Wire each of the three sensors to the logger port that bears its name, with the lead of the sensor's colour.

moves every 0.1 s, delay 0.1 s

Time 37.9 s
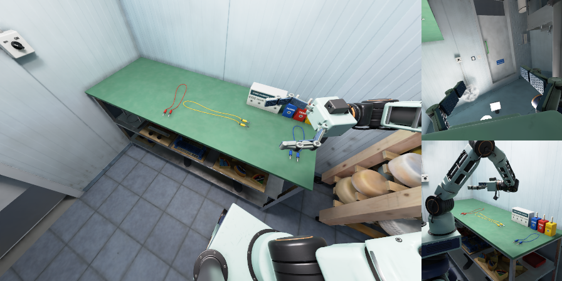C556 R538571317400508494506506400138e594515250 E533555

hold
B501502501
B502507504
B504515508
B505522512
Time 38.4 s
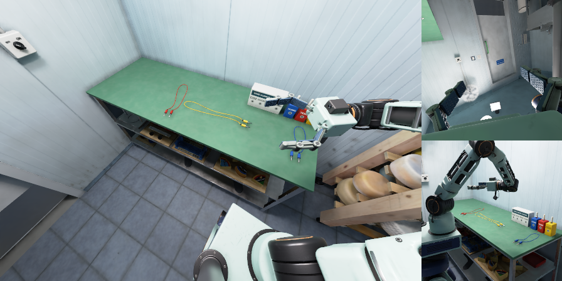C556 R538571317400508494506506400138e595515249 E533555

B507527515
B508530517
B509533518
B508533518
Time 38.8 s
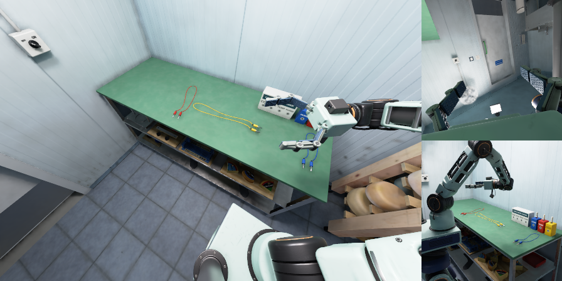C556 R538571317400508494506506400138e595515248 E533555

B508531517
B507528516
B506524513
B505518510
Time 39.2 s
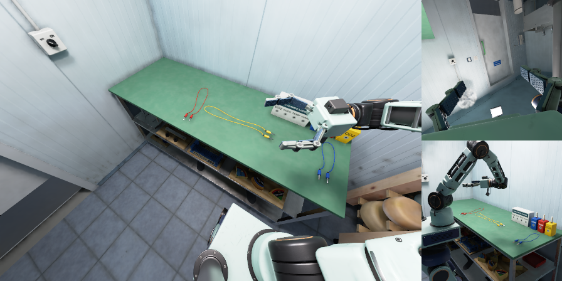C556 R538571317400508494506505400138e595515248 E533555

B503511506
hold
hold
hold
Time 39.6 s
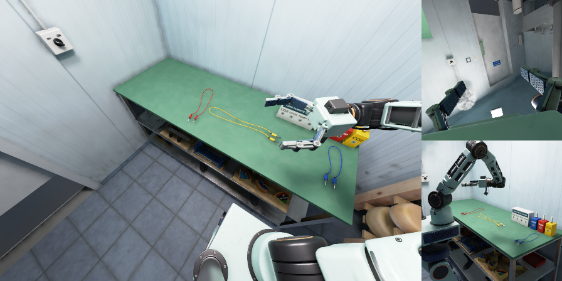C556 R538571317400508494506505400138e594515250 E533555

hold
hold
E497500
E479498
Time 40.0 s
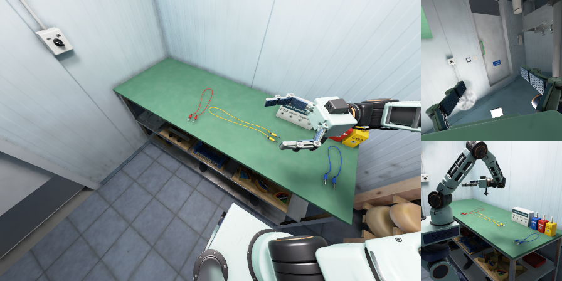C556 R538571317400508494506506400138e594515250 E533555

E449495
E417492
E394490
E389490
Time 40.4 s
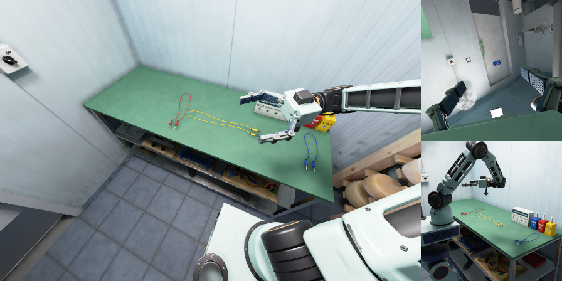C555 R518571324404508472529506404138e588516272 E520554

E402491
E433494
hold
hold
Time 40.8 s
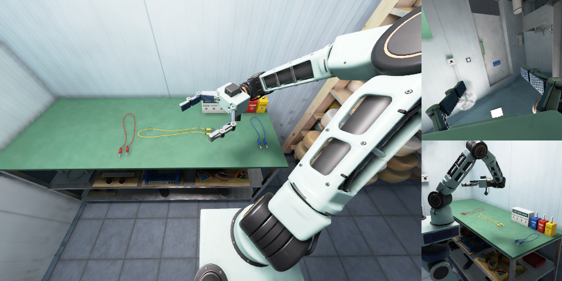C553 R482572325423508437563506423138e566516304 E498552

hold
hold
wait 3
R501501501500500499500
R502504505499500497500
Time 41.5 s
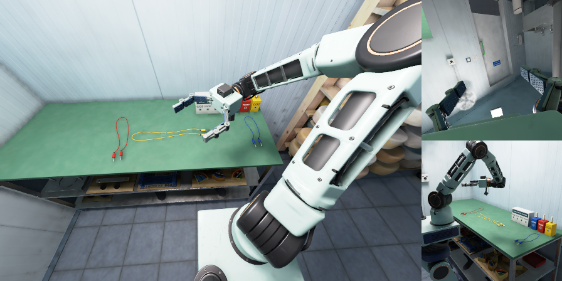C552 R479572325424508435565505425138e564516306 E496552

R505509510496501494500
R509515516494502489500
R513522522492503484500
R517528527491504480500
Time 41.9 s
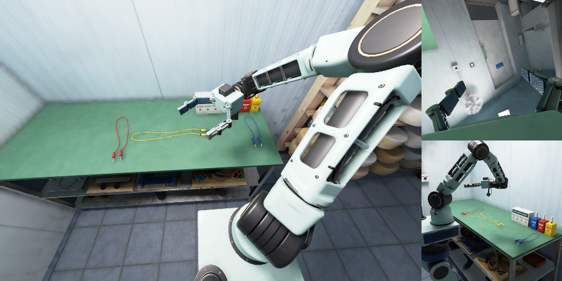C552 R482577330424513436564492423138e564518308 E496552

R521535532489506476500e498511516
R526541535487507472500e498513518
R532546537485509468500e494514520
R538550539484511464500e491514521
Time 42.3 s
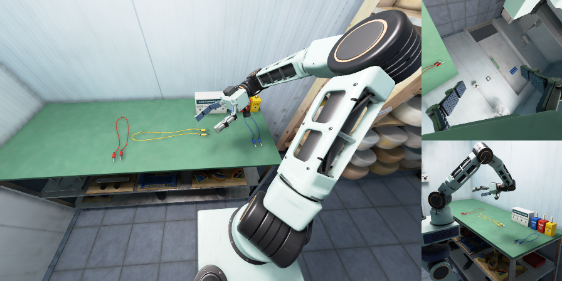C552 R493593345427530439546456423138e563523315 E496552

R543552539485513461500e489514521
R549553537485515458500e487514521
R553551535486516457500e485515521
R558547535487518455500e484516521
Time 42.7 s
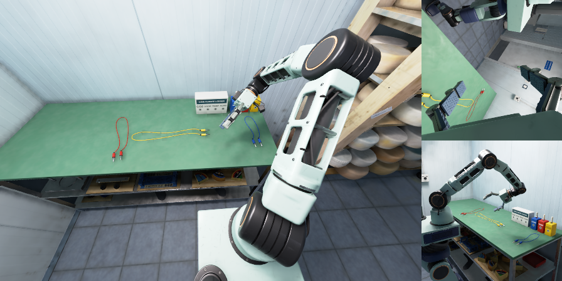C552 R513615361440555442494425434138e559530325 E496552

R560541533490519455500e482515519
R560533531493519456500e481514517
R558524528495518459500e481513515
R554516526498517461500e482511514
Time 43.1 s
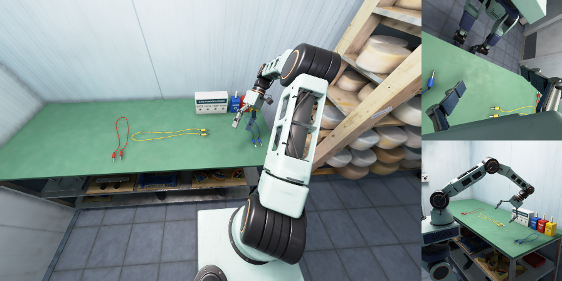C552 R538631375468577445432441457138e552537334 E496552

R549509525500515464500
R542503522502513469500
R533499518502510475500
R526497514503508480500
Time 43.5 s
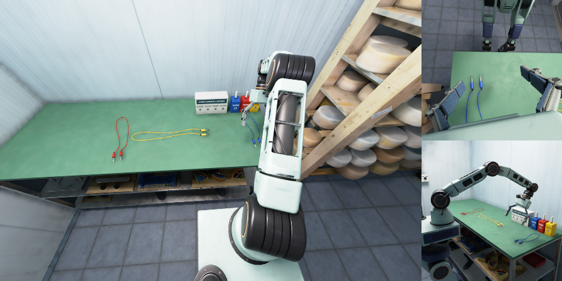C552 R559634385496586449405482476138e545543340 E496552

R517497511502505486500
R509498506501503492500
R503500502501501497500
hold
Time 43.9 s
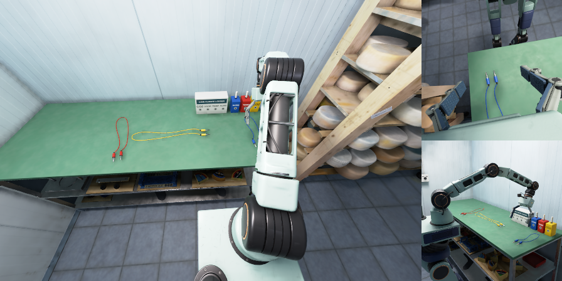C552 R565633388508586450401500484138e541546342 E496552

hold
hold
R500504503500500500460
R499509505500500500460
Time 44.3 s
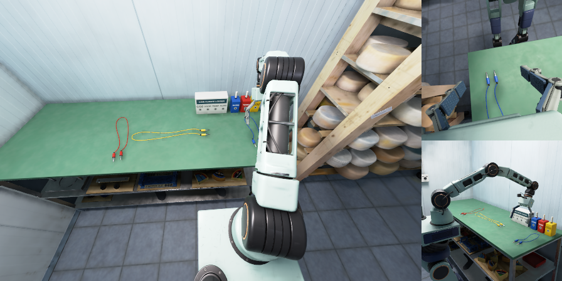C552 R565633389508587451401500483138e541545342 E496552

R498518510501500500460
R497526514502500500460
R497531516502500501460
R498534515502500501460
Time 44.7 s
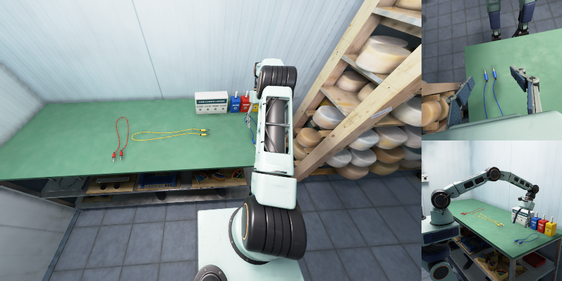C552 R564642394508587452401500483091e541552345 E496552

R499531511502500500460
R499525506502500500460
R499516501502500500473
R500509498502500500500
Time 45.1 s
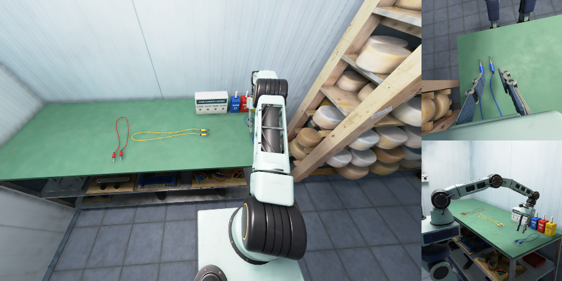C552 R563654397508588454401500483033e541563348 E496552

hold
R500501500
hold
hold
R500503498
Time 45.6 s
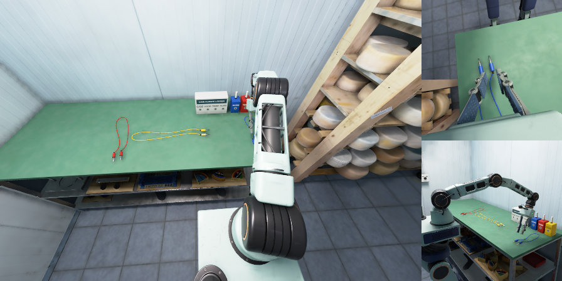C552 R563656397508589455401500483027e541562348 E496552

R501506497
R501510495
R501514494e505500499
R501515492
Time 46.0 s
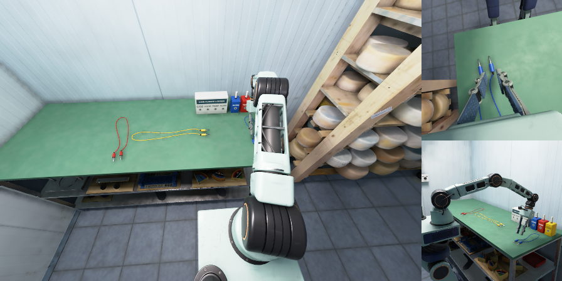C552 R564658396508589455401500483027e541562348 E496552

R502515493
R501514493
R501513494
R501511494
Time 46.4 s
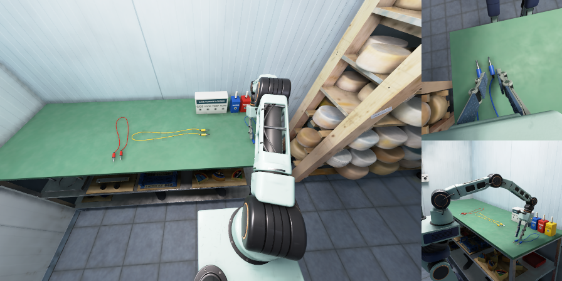C552 R564665393508589455401500483027e543562348 E496552

R501510495
R501507496
R500505498
R500502499
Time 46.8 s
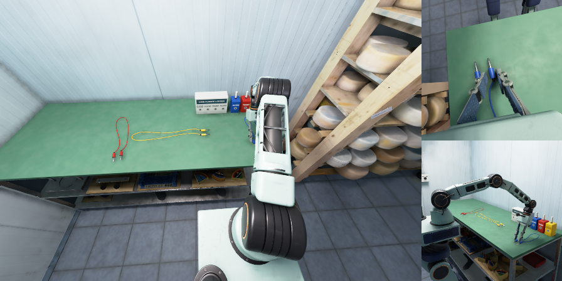C552 R565669391508589455401500483027e543562348 E496552

R500501499
hold
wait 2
R500500500500501500473
hold
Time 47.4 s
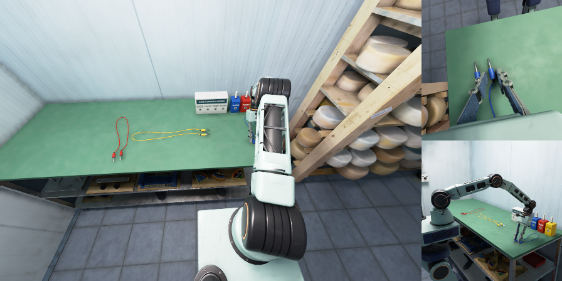C552 R565670390508589455401500483027e543562348 E496552

hold
hold
hold
hold
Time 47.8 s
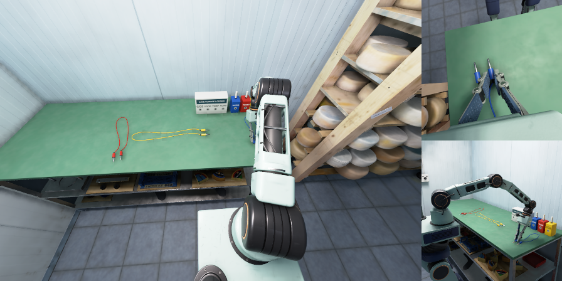C552 R565670390507589455401500484014e543562348 E496552

R500500500500499500500
R500499500500497500500
R500496501500495500500
R500492502500491500500
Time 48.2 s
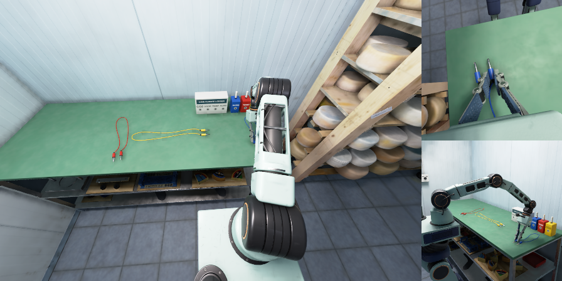C552 R565669390508589455402500482014e543562348 E496552

R500489502500487500500
R500487502500484500500
R500486503500482500500
R500486503500481500500
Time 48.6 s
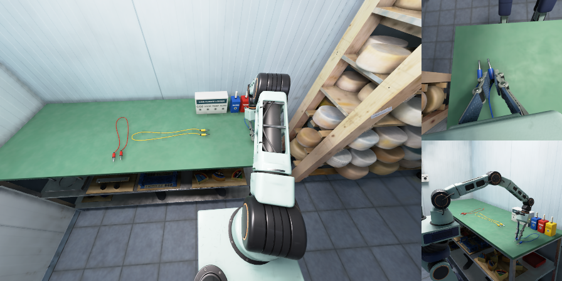C552 R565665391516589458406500465014e540557347 E496552

R500486503500481500500
R499486503500482500500
R499486504500482500500
R497487505500481500500
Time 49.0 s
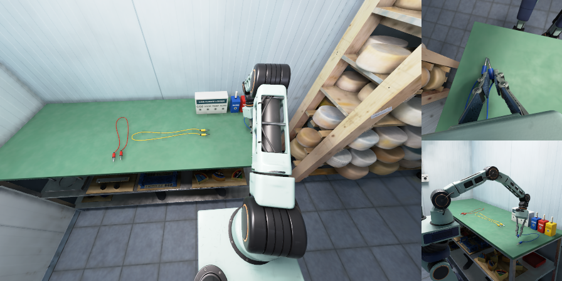C552 R565659392527589464420500440014e536549344 E496552

R494489506500481500500
R491492508500481500500e494488494
R488495510500481500500
R486497512500481500500
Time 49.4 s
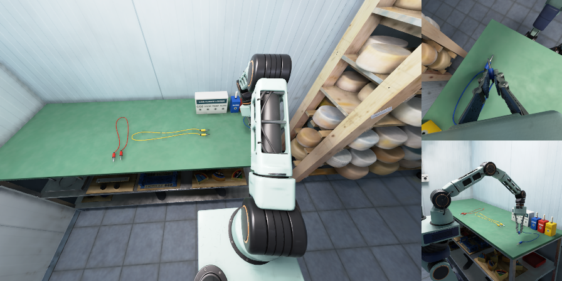C552 R562654395536589473441500419014e532543342 E496552

R484497513500481500500
R485498512500481500500
R484498512501481500500
R484498512501481500500
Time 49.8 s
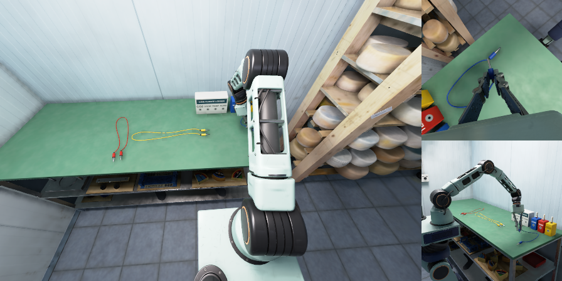C552 R556653401543589484467499406014e528540340 E496552

R483498513500481501500
R484498513500481501500
R484497513501481500500
R484498512501481500500
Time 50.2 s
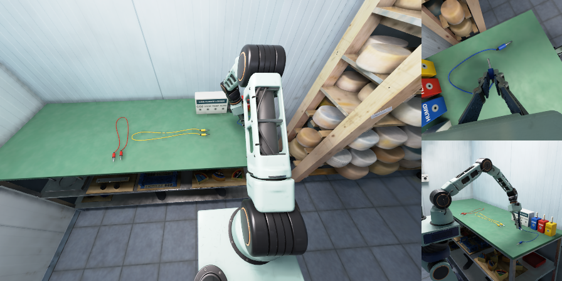C552 R549652406545589497495500400014e524537338 E496552

R484499512500482500500e499495497
R484500512500482500500e501496498
R484500512500481500500
R483501512500481501500
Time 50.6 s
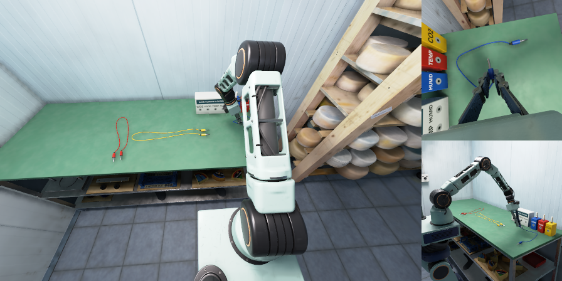C552 R542652412544589510523500403014e523535337 E496552

R484501513501481501500
R484501513501481500500
R483501512500481500500
R483501512500481500500
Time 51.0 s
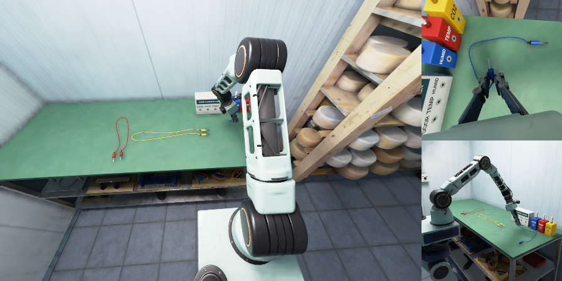C552 R535652417539589523550500413014e522534336 E496552

R484502513501481501500
R483502513501481501500
R484501512500481500500
R485502512500481500500
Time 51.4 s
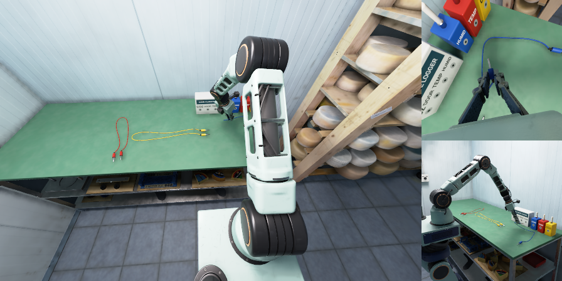C552 R527653423531589533573500431014e523533335 E496552

R486502512500481501500
R489503511501481501500
R492505510501481501500
R496506509501482500500
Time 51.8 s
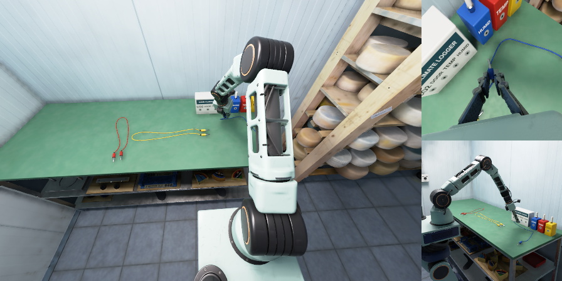C552 R521654428520589541590500455014e527534336 E496552

R497506510500482500500
R498507509500482500500e527511504
R499507509501481501500e529512504
R500506508501483501500e527511503
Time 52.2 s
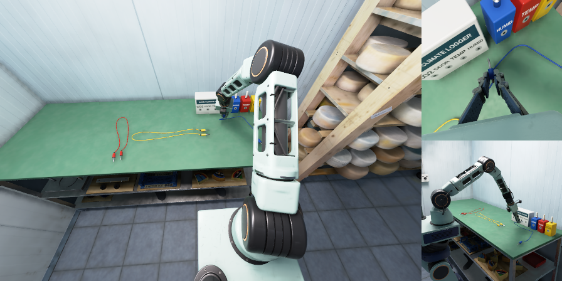C552 R520657432509589545598500482014e535537338 E496552

R499504507500485500500
R499504505500489500500
R499503503500493501500
R500501502
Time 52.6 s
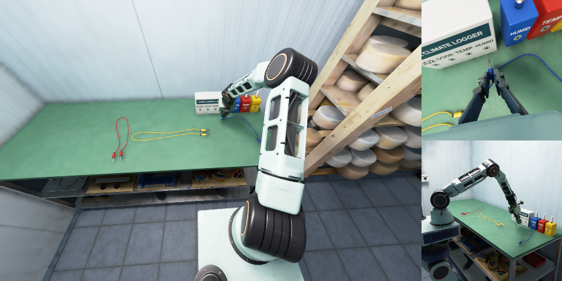C552 R519659435498589545600500504014e546542339 E496552

hold
hold
hold
R500501506501499499500
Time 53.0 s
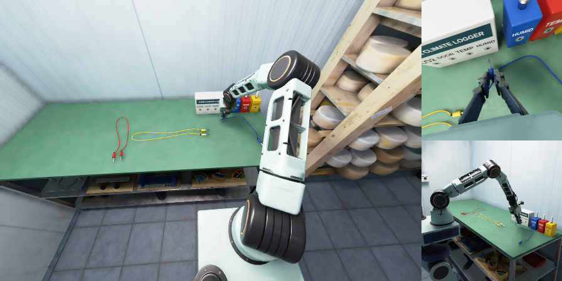C552 R520660436496589545600501506014e547543339 E496552

R502503512
R503504514
R503502514
R501501512501500500500
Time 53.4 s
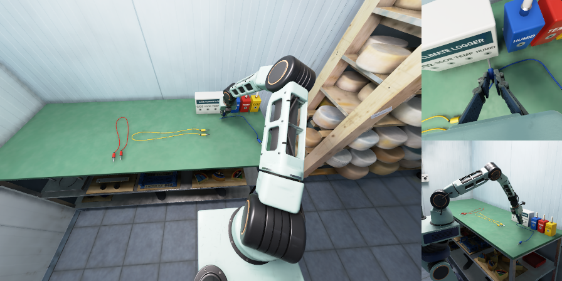C552 R520661440497589546600500507014e548547341 E496552

R500500511
R499499510
R499499510
R499500510
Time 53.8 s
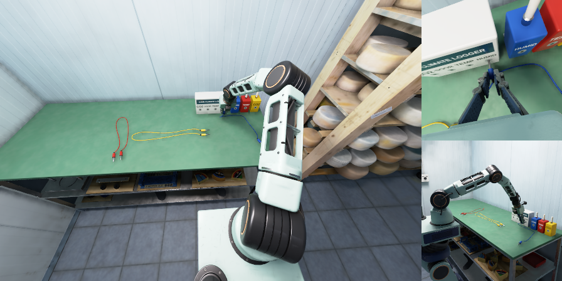C552 R520661445497589546600500508014e548551343 E496552

R499499510501499500500
R499498512502499500500
R498498513503500500500
R498497513
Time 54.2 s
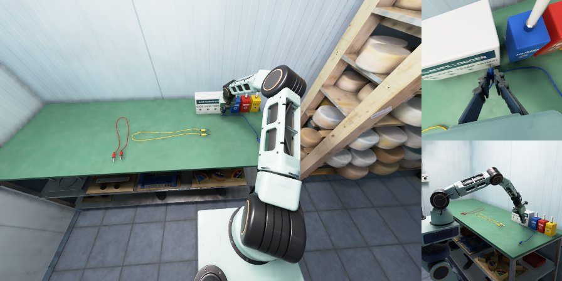C552 R520661448497589545600499508014e547554345 E496552

R498497516
R498496518504499501500
R498497517
R498497514
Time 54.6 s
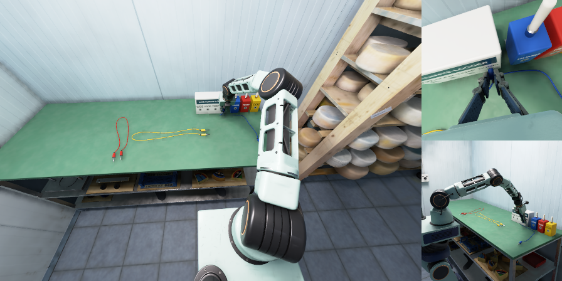C552 R520661451497589546600499508014e547557346 E496552

R498497513504500501500
R498497514
R498497513
R498498508503500500500
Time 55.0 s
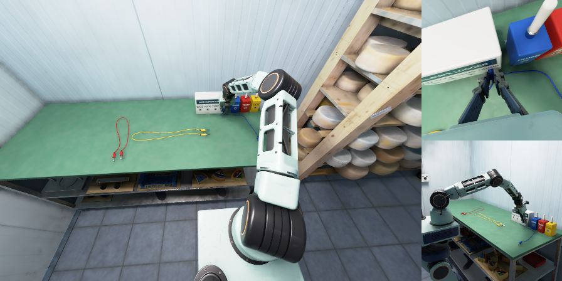C552 R520661452497589546600499508014e546558347 E496552

R499499504502499500500
R499499500
R499500497501500500500
R499500497500500500500
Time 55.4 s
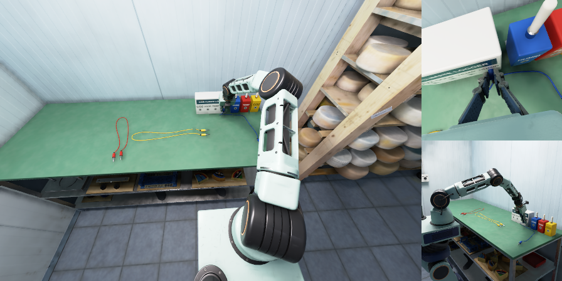C552 R520661451497588547600499508014e546556345 E496552

hold
hold
R500499499500500500500
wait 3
R500500500
hold
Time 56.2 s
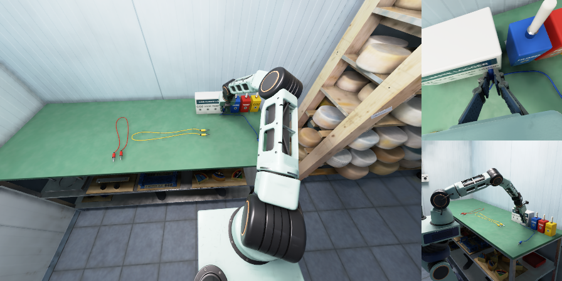C552 R520661451497588547600499507014e546556345 E496552

hold
hold
R500500500500500500513
hold
hold
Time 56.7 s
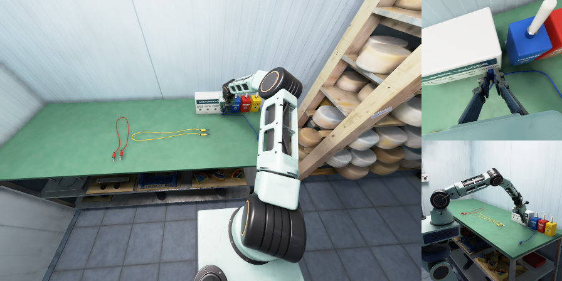C552 R520661451497588547600499507016e546556345 E496552

hold
R500499499
R500495495
R501490491499500500500
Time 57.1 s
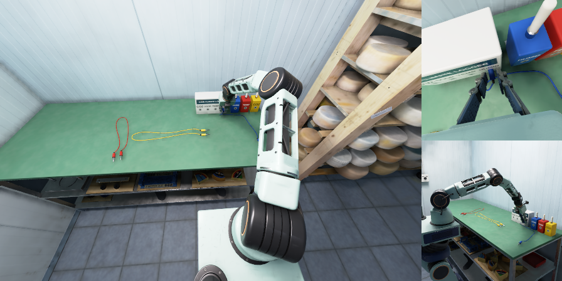C552 R520661451497588547600499507027e546556345 E496552

R502483488499501500500
R503479487500503500500
R506480486500507500500
R509484485499510500500
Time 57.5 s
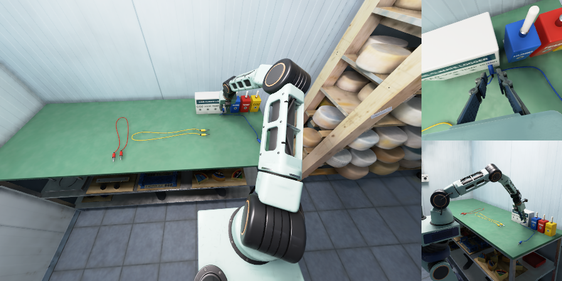C552 R521654446498588547600499505027e547548342 E496552

R511490486499514500500
R513495488499517500500
R513498488500518500500
R514499488500519500500e485490496
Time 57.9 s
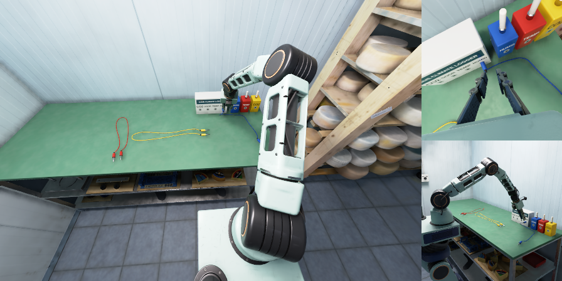C552 R526649440507589546599500485027e542539338 E496552

R514498488499519500500
R514498488499519499500
R514499488499519499500
R514498488500519500500
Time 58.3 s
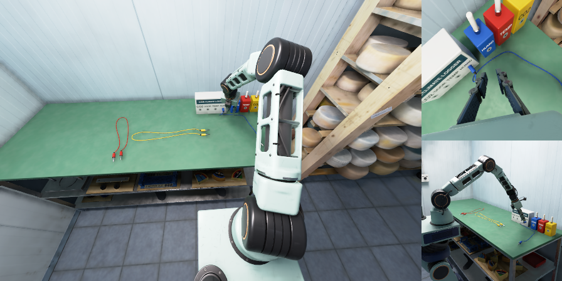C552 R532648435520589542591500458027e535535336 E496552

R515498488500519500500
R514499488499518500500
R513499488499518499500
R514498488500519499500
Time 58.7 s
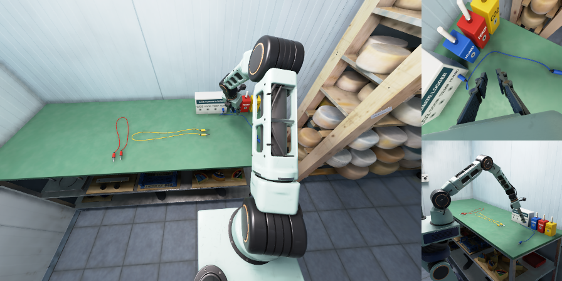C552 R538647430530589535575500434027e531534336 E496552

R514498488500519500500
R514498488500519500500e500503502
R514500488499519500500e500504503
R514501488499518500500e498505504
